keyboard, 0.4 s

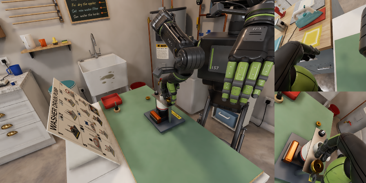R 97 338 509, 1 100 -1, -31 1 95, 30, tips 14 24 124, 24 70 126, 6 70 125, -10 40 66, -21 39 60. L 222 192 315, 0 100 0, 65 0 76, 96, tips 15 12 123, 21 -106 124, 4 -106 125, -13 -107 122, -28 -104 102. Base. Camera 496, -6 49 87, 99 12 0

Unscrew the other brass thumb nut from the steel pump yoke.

R> a1 f1 s1 q1 x11 thumb 1 6 0 index 0 -6 0 middle 0 -5 0
